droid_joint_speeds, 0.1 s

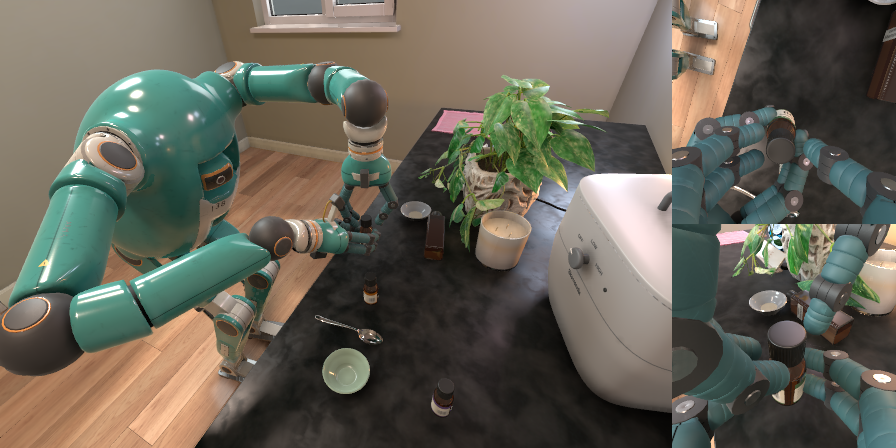R joints 69 79 -46 122 -105 26 -87, 543 -103 96, 47 73 -49, 84 -54 1, 20, tips 0 -17 144, 12 19 146, -12 20 146. L joints 126 17 -68 55 -90 100 74, 550 -103 138, -1 3 -100, 99 15 -1, 31, tips 0 24 146, 12 -23 147, -12 -23 146. Torso joints 346. Camera 675 -627 552, -27 74 -62, 96 28 -8

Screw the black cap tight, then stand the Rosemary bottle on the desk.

[0.00, 0.00, 0.00, 0.00, 0.00, 0.00, 0.00, 0.96, 0.000, 0.000, 0.000, 0.000, 0.000, 0.000, 0.000, 0.000, 0.000, 0.02, -0.01, -0.02, -0.01, 0.01, 0.02, 2.04, 0.76, 0.000, 0.000, 0.000, 0.000, 0.000, 0.000, 0.000, 0.000, 0.000, 0.000]
